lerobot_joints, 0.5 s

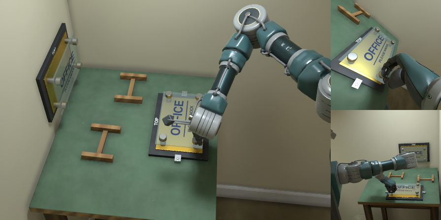R joints 79 79 -108 127 58 -104 163, 316 -380 907, 0 0 -100, -34 -94 0, 9, tips 7 34 123, 24 60 125, 5 55 123, -10 42 57, -22 41 51. Torso joints 750. Base. Camera 597 400 1919, -15 -67 -73, -98 21 1
{"j1.pos": 78.6, "j2.pos": 78.5, "j3.pos": -108.2, "j4.pos": 126.7, "j5.pos": 58.4, "j6.pos": -104.0, "j7.pos": 163.3, "grip.pos": 9, "thumb_x.pos": 6.6, "thumb_y.pos": 34.0, "thumb_z.pos": 122.6, "index_x.pos": 23.7, "index_y.pos": 60.4, "index_z.pos": 125.1, "middle_x.pos": 5.4, "middle_y.pos": 55.3, "middle_z.pos": 122.9, "ring_x.pos": -9.6, "ring_y.pos": 41.7, "ring_z.pos": 56.7, "little_x.pos": -21.6, "little_y.pos": 40.8, "little_z.pos": 51.4, "t1.pos": 750.1, "forward.pos": 0.0, "left.pos": 0.0, "turn_left.pos": 0.0}

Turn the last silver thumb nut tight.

{"j1.pos": 78.7, "j2.pos": 78.5, "j3.pos": -107.9, "j4.pos": 126.2, "j5.pos": 59.1, "j6.pos": -103.6, "j7.pos": 163.1, "grip.pos": 17, "thumb_x.pos": 3.9, "thumb_y.pos": 31.6, "thumb_z.pos": 121.7, "index_x.pos": 25.0, "index_y.pos": 62.7, "index_z.pos": 124.8, "middle_x.pos": 5.3, "middle_y.pos": 61.7, "middle_z.pos": 124.2, "ring_x.pos": -9.7, "ring_y.pos": 41.2, "ring_z.pos": 57.0, "little_x.pos": -21.0, "little_y.pos": 40.1, "little_z.pos": 52.1, "t1.pos": 750.0, "forward.pos": 0.1, "left.pos": 0.0, "turn_left.pos": 0.1}
